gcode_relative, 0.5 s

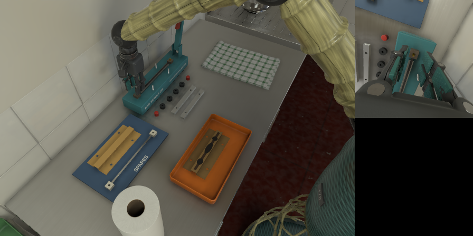R 851 -307 114, -1 0 -100, 95 -31 -1, 33. Base. Camera 520 365 832, 15 -60 -78, -97 -23 -1

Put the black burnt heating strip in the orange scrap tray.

G91 G1 X-0.7 Y0.3 Z-18.6
